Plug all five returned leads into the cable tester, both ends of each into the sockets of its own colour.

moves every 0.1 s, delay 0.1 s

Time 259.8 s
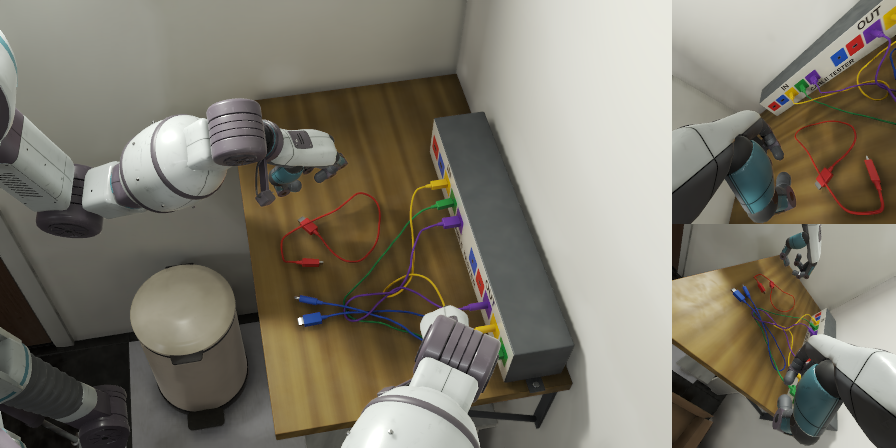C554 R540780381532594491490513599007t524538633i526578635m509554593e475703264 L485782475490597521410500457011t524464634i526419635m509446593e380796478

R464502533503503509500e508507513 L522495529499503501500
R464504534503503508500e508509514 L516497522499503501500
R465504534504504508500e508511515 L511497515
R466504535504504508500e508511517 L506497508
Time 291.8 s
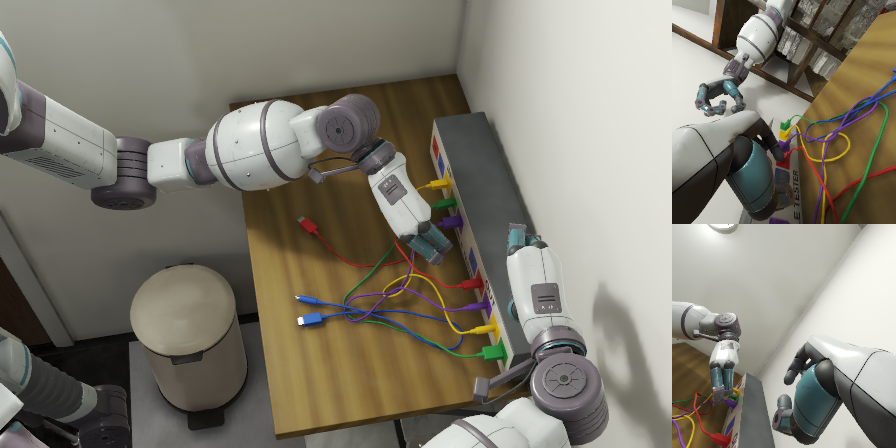C554 R560748404505573568498432573008t524538633i526579635m509555593e472740284 L536785442556583495470527592006t524461633i526422635m509446593e401789486

L487498540505492492500e469503511
L489498534504493494500e475502508
L492499526503495497500
L495500518502497498500
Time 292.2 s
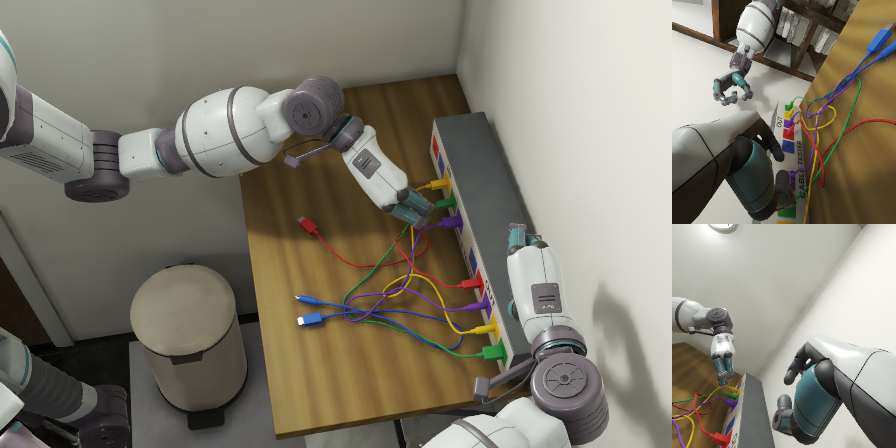C554 R560748404505573568498432573008t524538633i526579635m509555593e472740284 L531783460565576507462524589006t524461633i526422635m509446593e388790491

L498500510
hold
L500500500
hold
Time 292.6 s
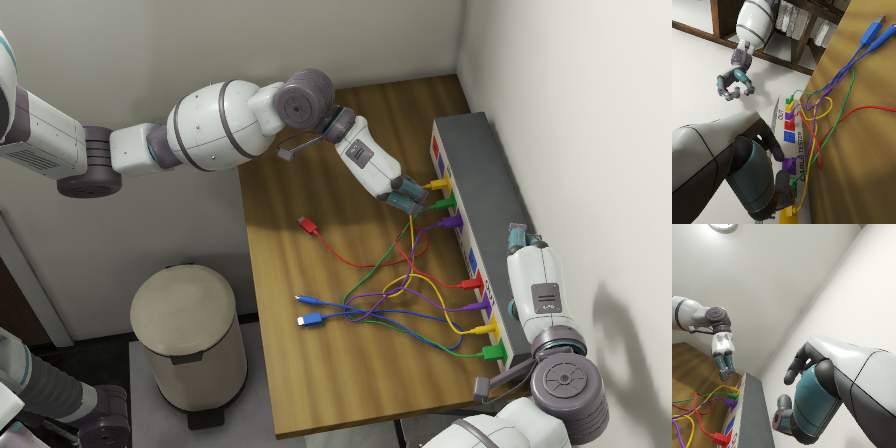C554 R560748404505573568498432573008t524538633i526579635m509555593e472740284 L530783465566574510460523589006t524461633i526422635m509446593e385790493

Lt501502507i503508502m499504493
Lt501493508m499502491
Lt501492507i503508502m499502491
Lt500488504i501508501m500502493
Lt500490503i501508501m500502496
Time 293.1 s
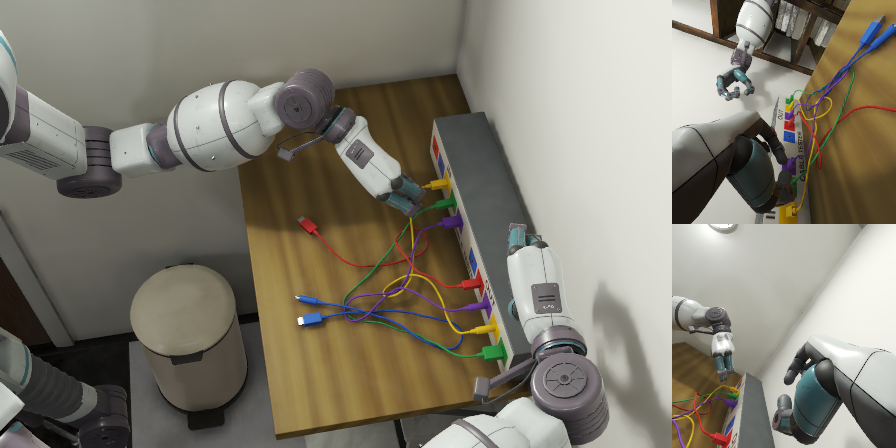C554 R560748404505573568498432573008t524538633i526579635m509555593e472740284 L530783465566575510460523589000t525455641i529431638m508448583e385790493

Lt499494503i500508500
Lt499498503i500508500
Lt499499503i499508500
Lt500499503i500506501
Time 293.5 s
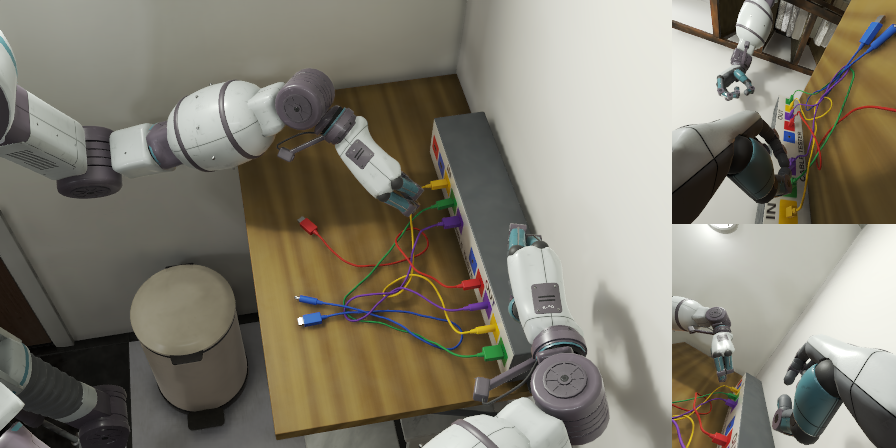C554 R560748404505573568498432573008t524538633i526579635m509555593e472740284 L530783465566575510460523589000t523451646i530437641m508450580e385790493

Lt500499502i500503502
Lt500499501i501501502
Lt500500501i500499503
Lt500500501i500498503
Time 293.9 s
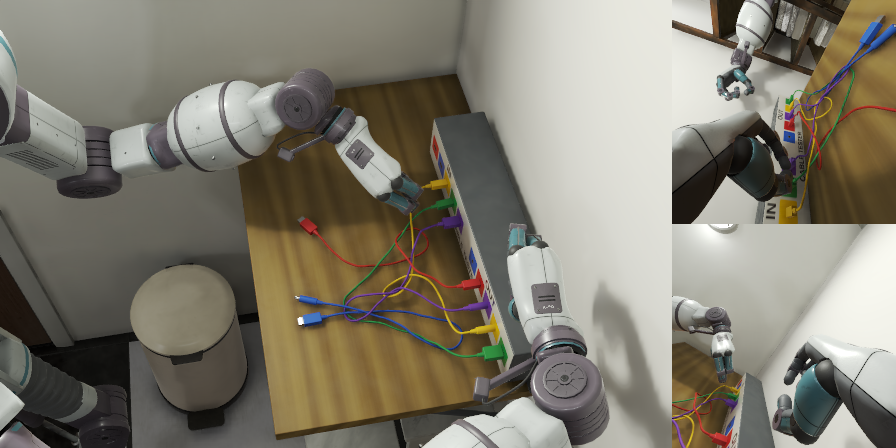C554 R560748404505573568498432573008t524538633i526579635m509555593e472740284 L530783465566575510460523589000t523453649i530437645m508450580e385790493

Lt499528504i499500502
Lt499528504i500492504
Lt499528502i500492504
Lt499515500i500491504
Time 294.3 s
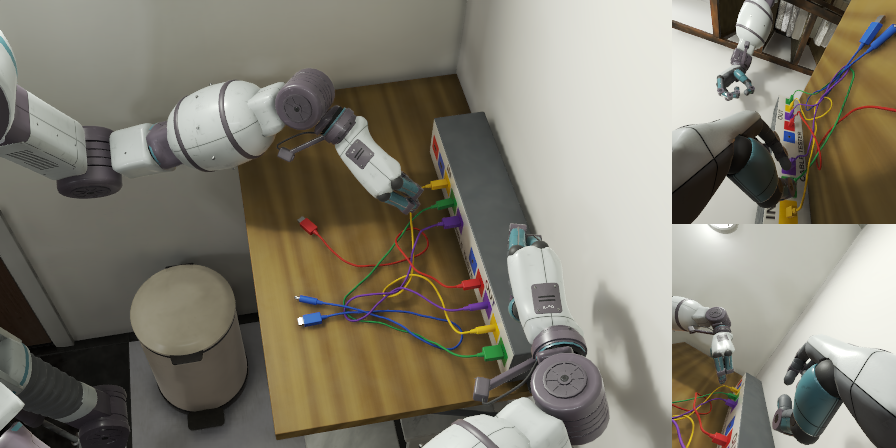C554 R560748404505573568498432573008t524538633i526579635m509555593e472740284 L530783465566575510460523589010t522472653i529435648m508450580e385790493

Lt499509499i500495503
Lt500504500i500495503
Li500496502
hold
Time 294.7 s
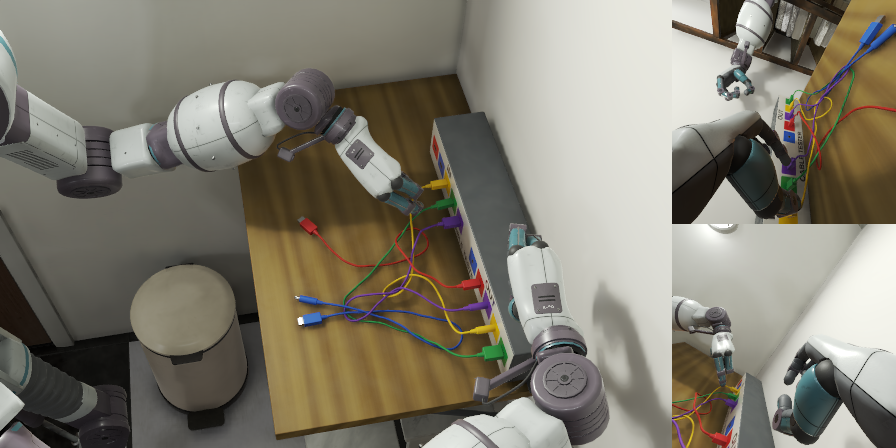C554 R560748404505573568498432573008t524538633i526579635m509555593e472740284 L530783465566575510460523589030t521488653i530425653m508450580e385790493

hold
hold
Lt500477500
Lt499477500
Lt499477499
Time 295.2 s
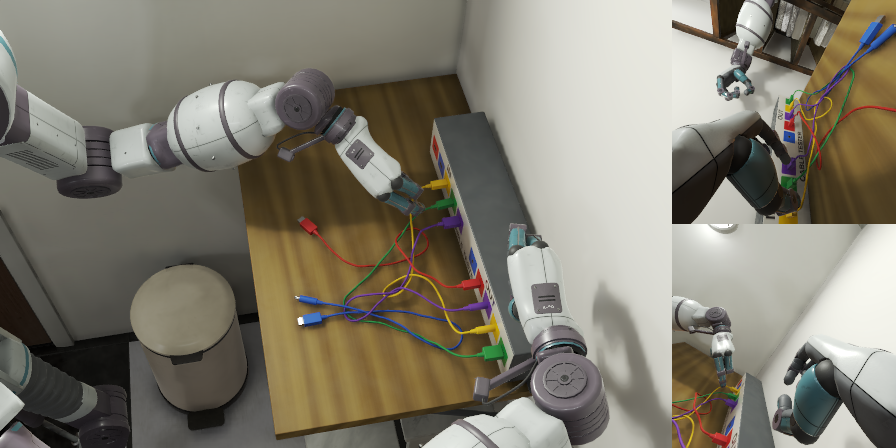C554 R560748404505573568498432573008t524538633i526579635m509555593e472740284 L530783465566575510460523589021t521478654i530423654m508450580e385790493

Lt500488499
hold
Lt501497500
hold
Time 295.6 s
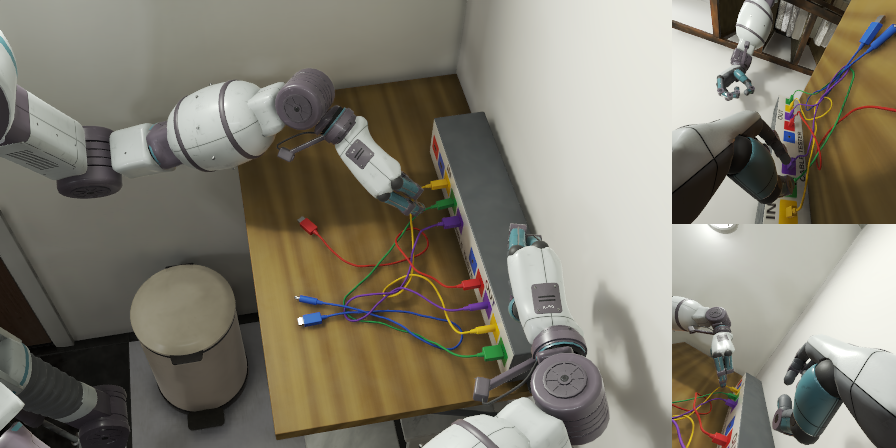C554 R560748404505573568498432573008t524538633i526579635m509555593e472740284 L530783465566575510460523589004t521461653i530423654m508450580e385790493

hold
hold
L507503502
L514506503
L516508503
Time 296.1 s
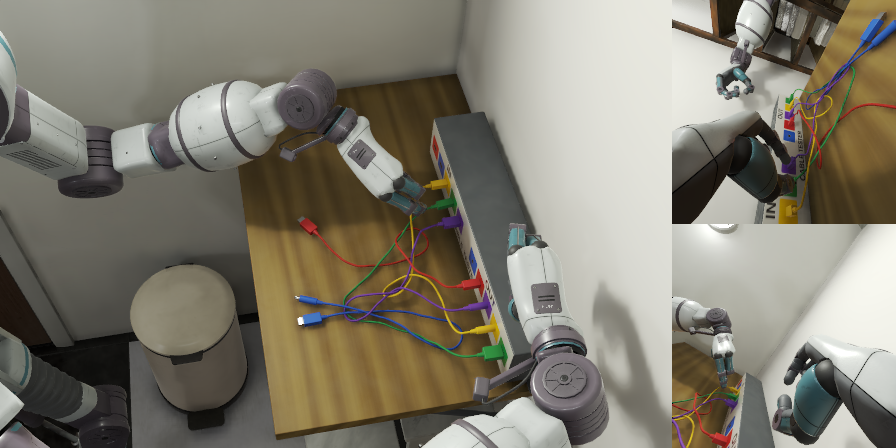C554 R560748404505573568498432573008t524538633i526579635m509555593e472740284 L532784465566574510460523589004t521460653i530423654m508450580e387789493

L513509503
L509511502
L506511502
L503509501
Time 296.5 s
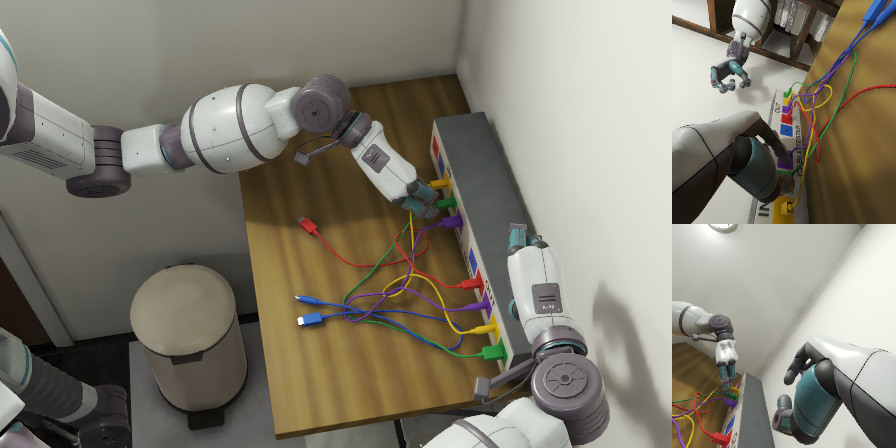C554 R561748404505573568498432573008t524538633i526579635m509555593e472740284 L536788466566575510460523589004t521460653i530422654m508450580e389789493

L502507501e500501496
L501504500e500501496
Le500501498
hold
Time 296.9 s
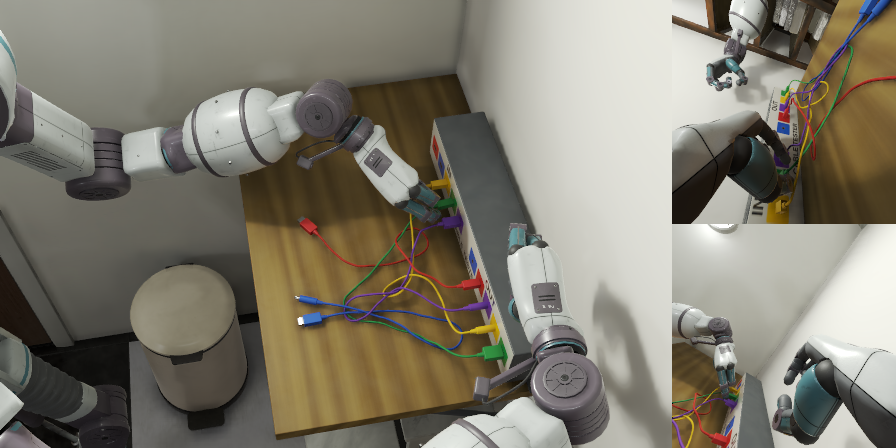C554 R560748404505573568498432573008t524538633i526579635m509555593e472740284 L537791466566574510460523589004t521460653i530422654m508450580e389789492

hold
L500499500t500493500i500508500
Lt500489499
Li500509499
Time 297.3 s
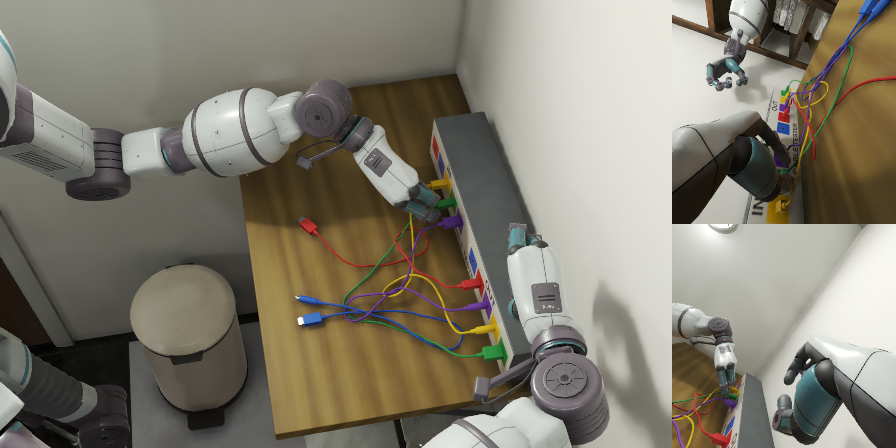C554 R560748404505573568498432573008t524538633i526579635m509555593e472740284 L537791466566574510460523589000t521457653i530426655m508450580e389789492

Li500507498
Lt501496500
Lt501494499i500508498
Lt502492498i500511497
Lt502491497i500512496
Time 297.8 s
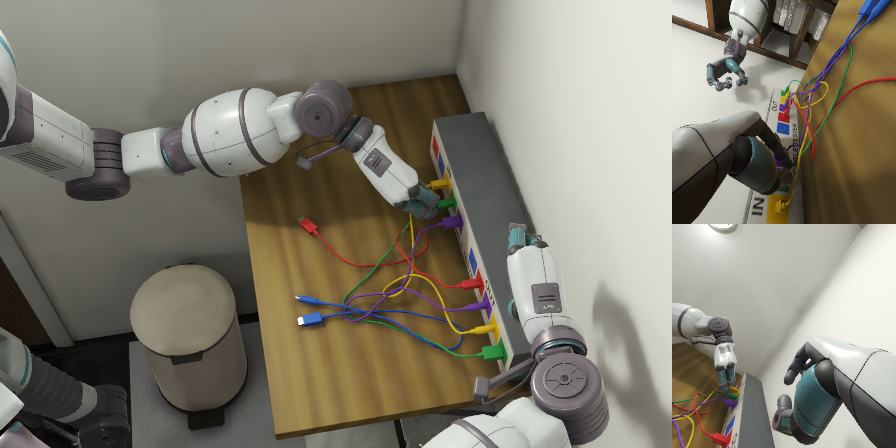C554 R560748404505573568498432573008t524538633i526579635m509555593e472740284 L537791466566574510460523589000t521452653i530432654m508450580e389789492

Lt502489496i499514494
Lt502487495i499515493
Lt502485494
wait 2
L501500501
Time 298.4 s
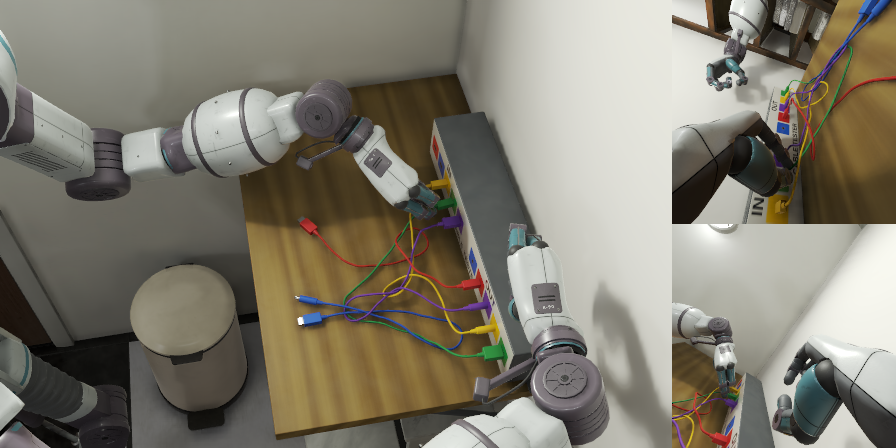C554 R560748404505573568498432573008t524538633i526579635m509555593e472740284 L537791466566574510460523589000t522452653i531434654m508450580e389789492

L502500502
L503500503t500497500i499501499
L504500503t500496500i498502499
L505500503t500494499i497503498
L506500502t501491498i498505498
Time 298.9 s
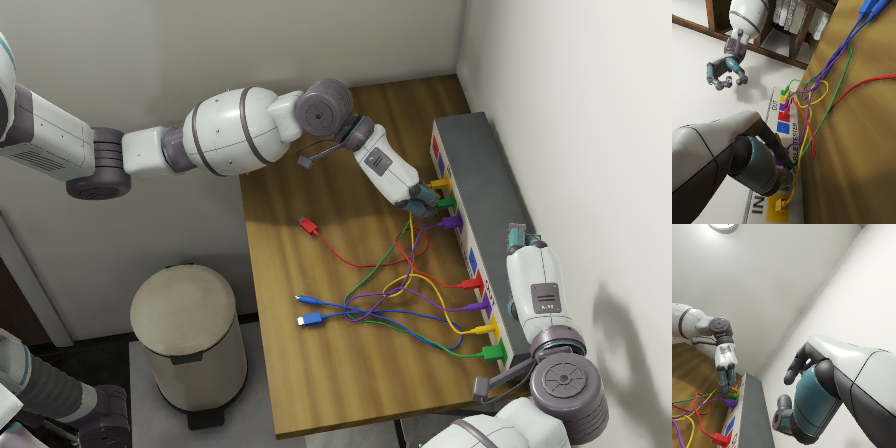C554 R560748404505573568498432573008t524538633i526579635m509555593e472740284 L537791467566575510460523589000t522452653i530433654m508450580e389789492

L505501501t501488496i499507497
L506500502t501486495i501508497
L507501502
L508501502
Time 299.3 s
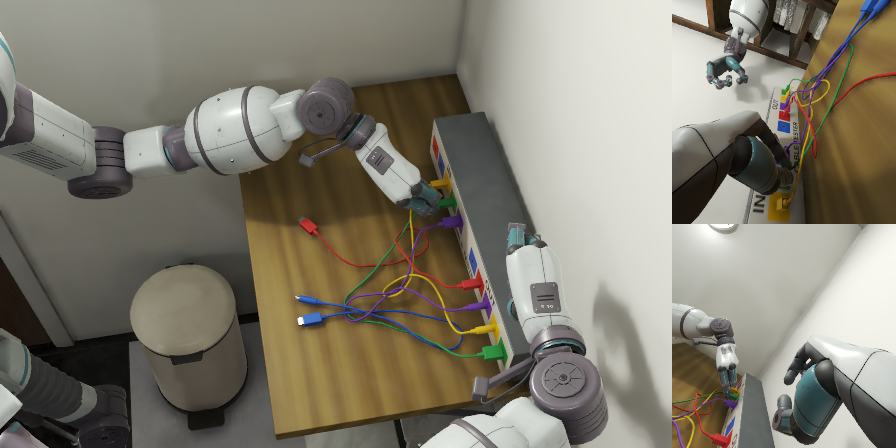C554 R560748404505573568498432573008t524538633i526579635m509555593e472740284 L538790467566575510460523589000t522452653i528433653m508450580e390789492

hold
Lt499496499i501501500
L507503501t498494498i501502500
Lt497491497i500503500
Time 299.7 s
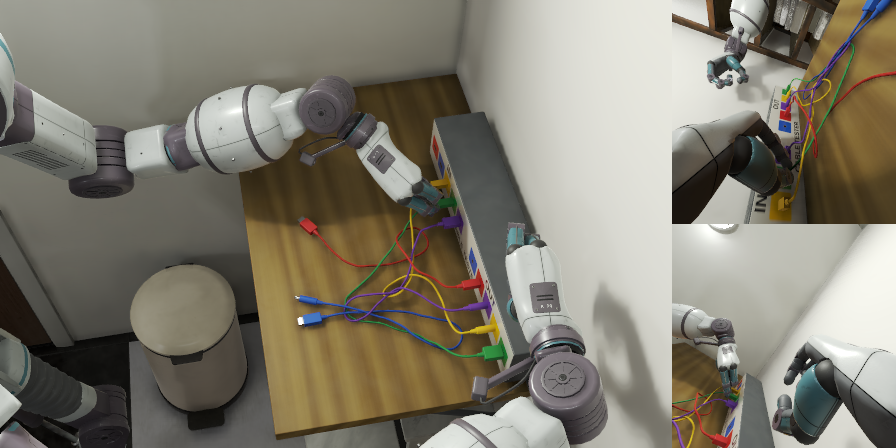C554 R560748404505573568498432573008t524538633i526579635m509555593e472740284 L539790467566575510460523589000t523453654i530434653m508450580e391789492

Lt496488495i499504500
L507504501t495484494
L508504501t495481493i499504499
L506504501
L503503501
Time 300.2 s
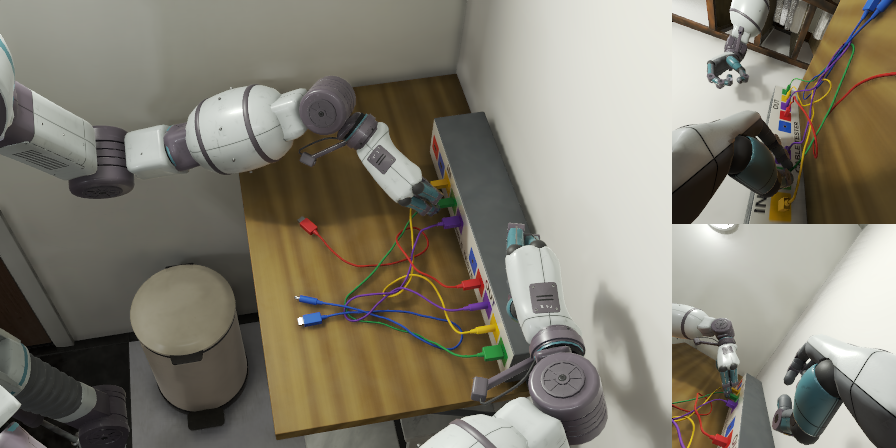C554 R560748404505573568498432573008t524538633i526579635m509555593e472740284 L538790467566575510460523589000t522453653i530435654m508450580e391789492

L500503500
L498502499
L499502499t503500500i500502498
Lt508502501i501501498
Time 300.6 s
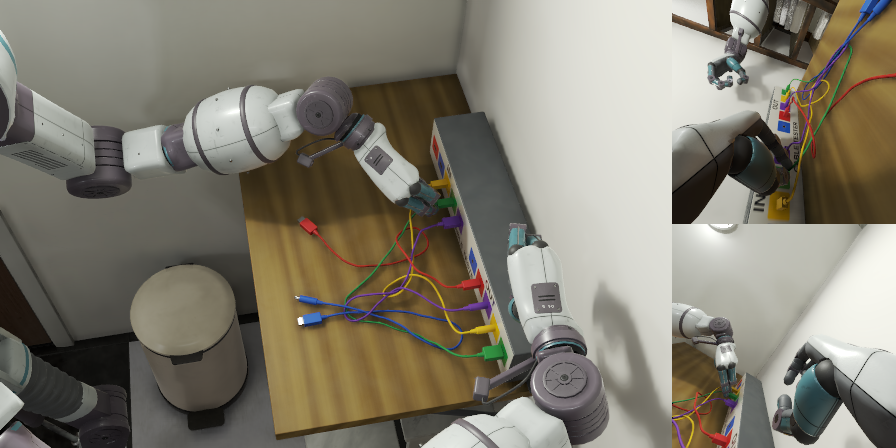C554 R560748404505573568498432573008t524538633i526579635m509555593e472740284 L537790467566575510460523588000t517445650i529433655m508450580e389789493

Lt512510504
Lt512511504i501501499
Lt506507502i500502500
Lt497501500i499503500
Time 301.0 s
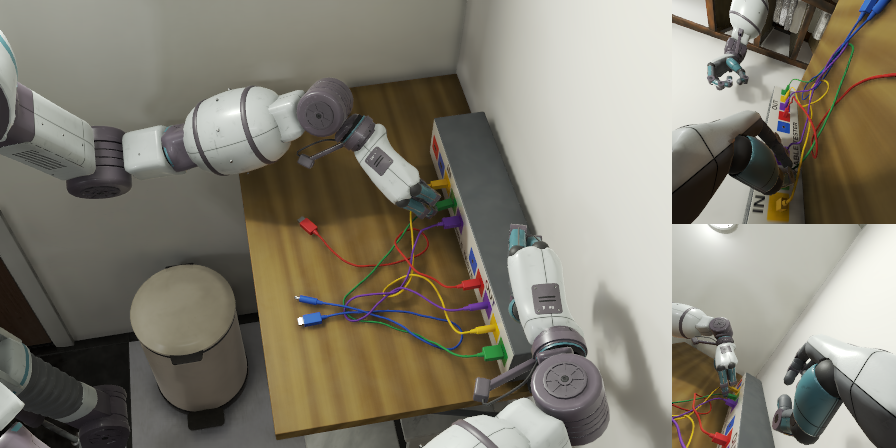C554 R561748404505573568498432573008t524538633i526579635m509555593e472740284 L538791467566575510460523589000t530455655i531434653m508450580e389789492

Lt492495498i498504500
Lt492494498
Lt494500499i499496502
Lt495511500i500492501
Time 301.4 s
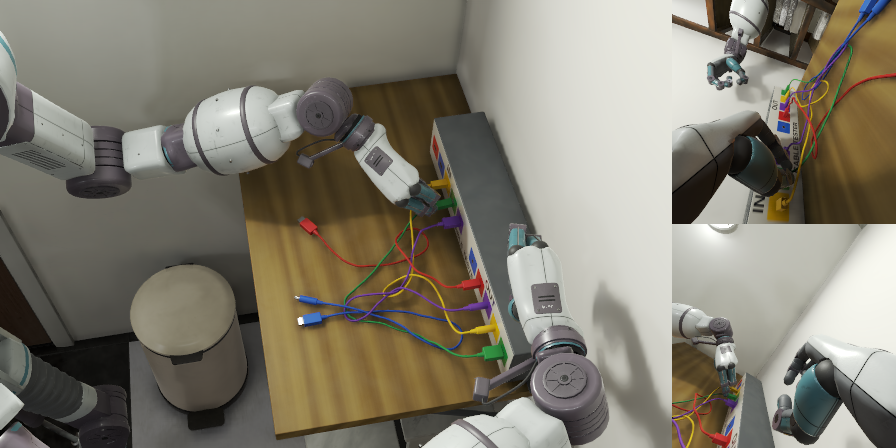C554 R560748404505573568498432573008t524538633i526579635m509555593e472740284 L537790467566575510460523589000t523453653i529436653m508450580e389789493

Lt497513499
Lt499513500i501492501
Lt502502500i501492500
Lt502496500i501496500
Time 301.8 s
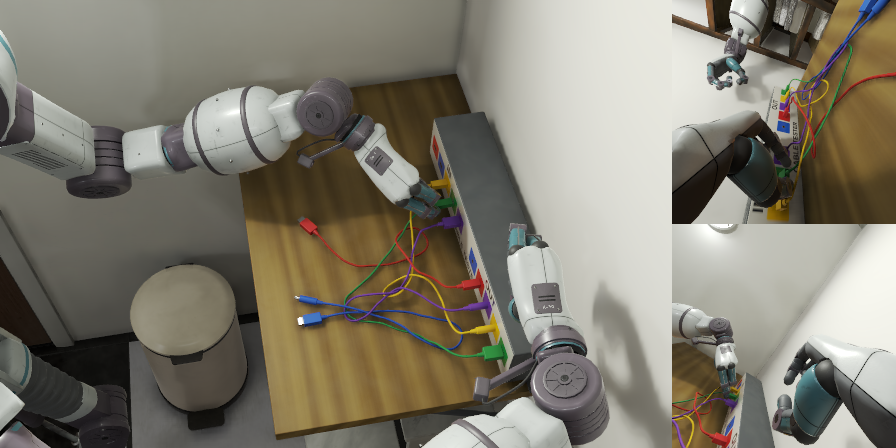C554 R560748404505573568498432573008t524538633i526579635m509555593e472740284 L538791467566575510460523589008t519466653i529427655m508450580e389789493

Lt502493500
Lt501494500
hold
hold
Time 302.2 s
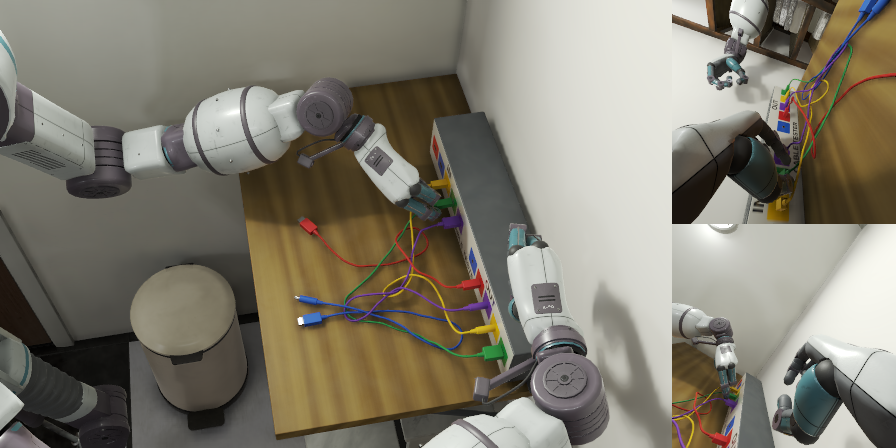C554 R560748404505573568498432573008t524538633i526579635m509555593e472740284 L538791467566574510460523589003t521460653i530424654m508450580e389789493

L503500501
L506500501
L508500501
L507501501
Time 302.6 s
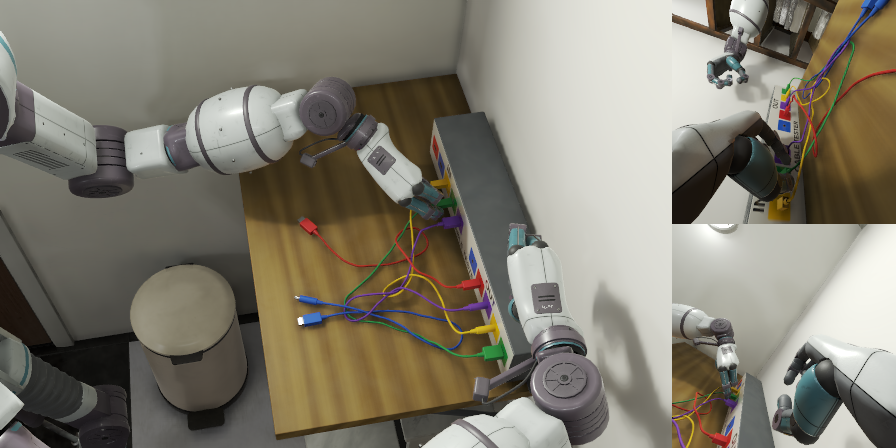C554 R560748404505573568498432573008t524538633i526579635m509555593e472740284 L539790467566574510460523589001t522459653i530424654m508450580e390789493

L505500501
L503500500
hold
hold
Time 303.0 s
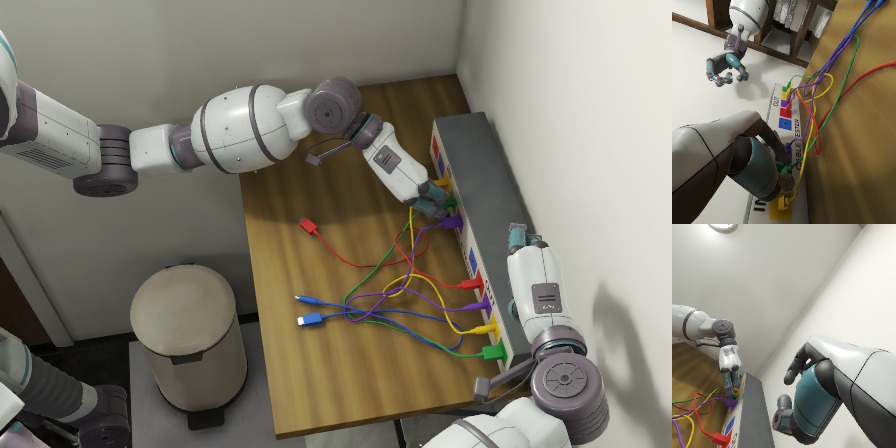C554 R560748404505573568498432573008t524538633i526579635m509555593e472740284 L541791468566575510460523589001t522459653i530424654m508450580e392788493

hold
Lt501485497i500506500
Li500512496
Lt501485497
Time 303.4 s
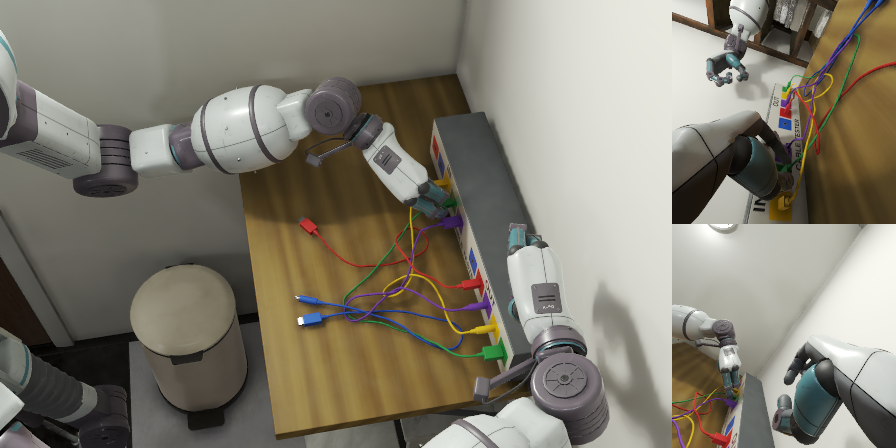C554 R560748404505573568498432573008t524538633i526579635m509555593e472740284 L541791468566575510460523589000t522454653i530425655m508450580e392788493

Lt502482495
Lt503480493
hold
Li500512496
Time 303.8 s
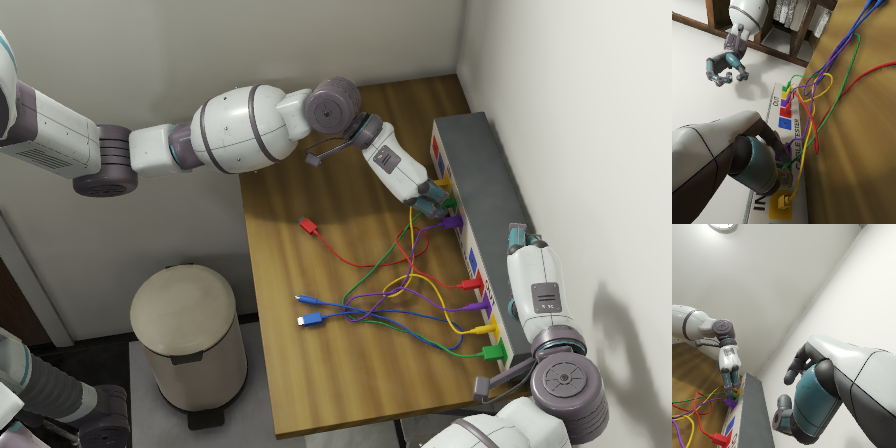C554 R560748404505573568498432573008t524538633i526579635m509555593e472740284 L541791468566575510460523588000t522451653i531424655m508450580e392788493

Lt503484494
Li499514495
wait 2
L500500500
L500500501
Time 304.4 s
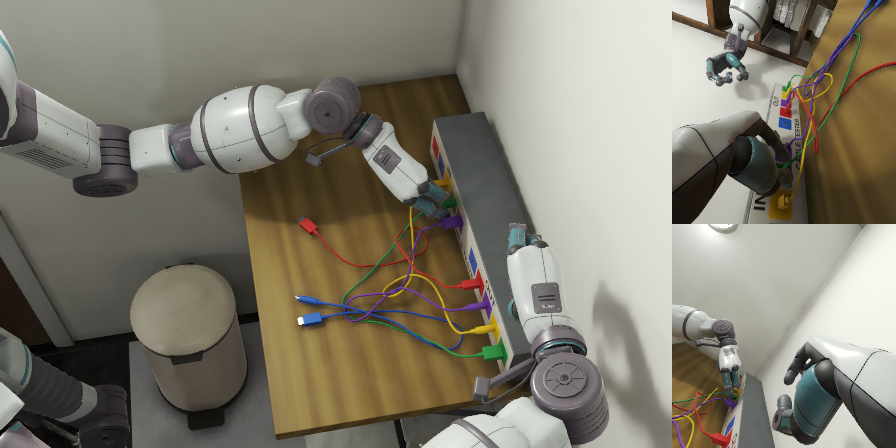C554 R560748404505573568498432573008t524538633i526579635m509555593e472740284 L541791468566575510460523588000t522451653i531424655m508450580e392788493

L499500502e500500499
L499499502e500500499
L499499501e499500500
L498500501e499500501
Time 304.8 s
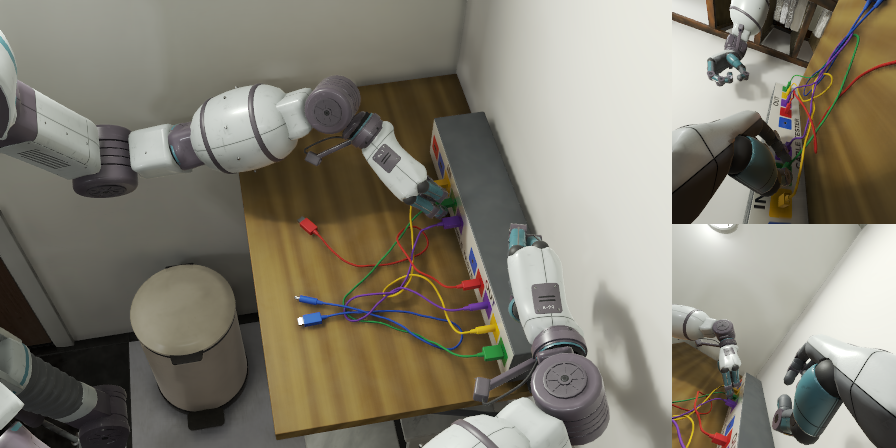C554 R560748404505573568498432573008t524538633i526579635m509555593e472740284 L541791468566575510460523589000t522451652i531424655m508450580e392788492

Le498500500
L497500500
hold
hold
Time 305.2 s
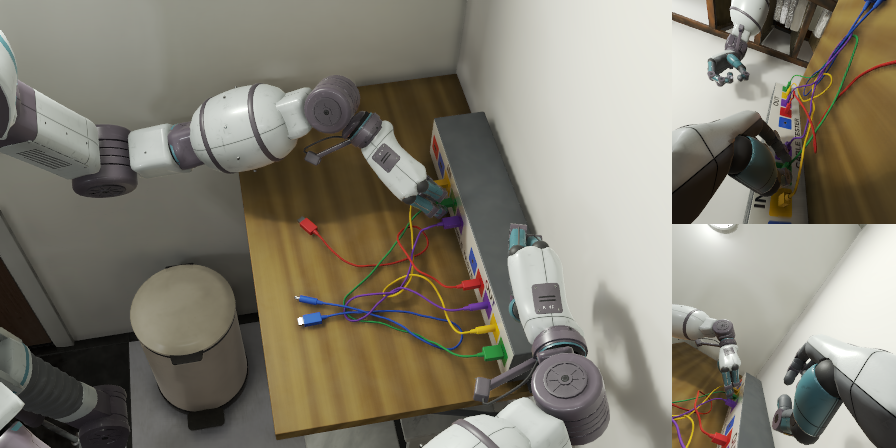C554 R561748404505573568498432573008t524538633i526579635m509555593e472740284 L541790469566574510460524589000t521450652i531423655m508450580e392788492

hold
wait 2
L498500499
L497501500
hold
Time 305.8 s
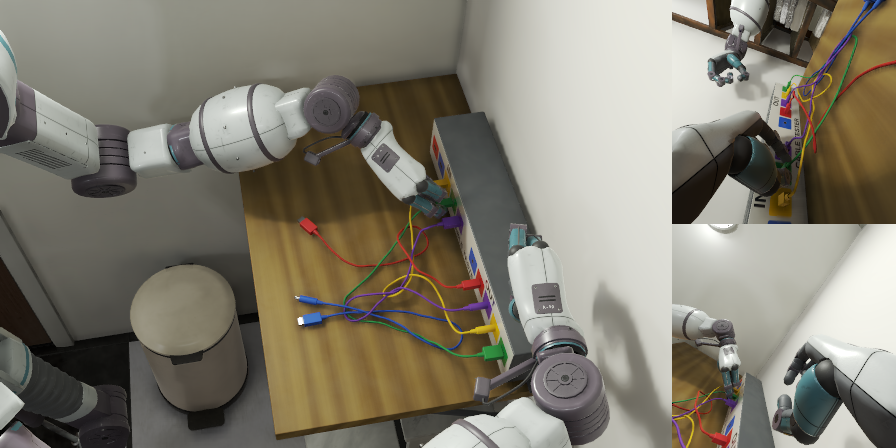C554 R561748404505573568498432573008t524538633i526579635m509555593e472740284 L540791469566574510460523588000t521450652i531424655m508450580e392788492

L497500500
L497498500
hold
L498500499
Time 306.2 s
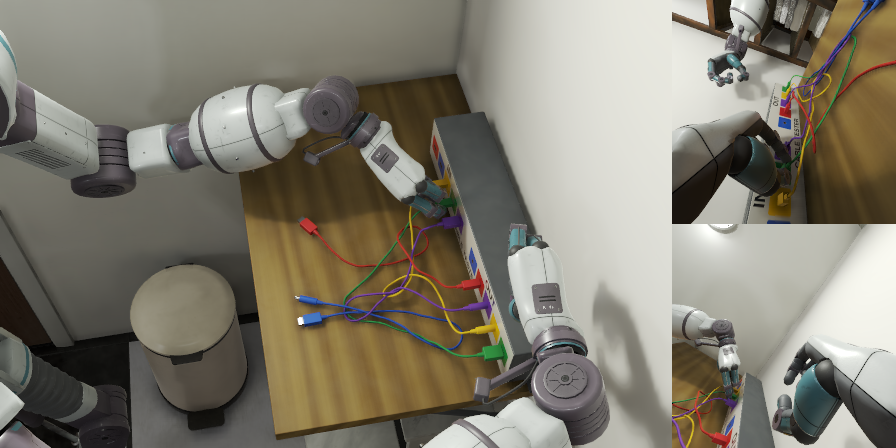C554 R561748404505573568498432573008t524538633i526579635m509555593e472740284 L540791469566574510460524588000t520450652i531423655m508450580e391788493

L498500499
hold
hold
L497500499
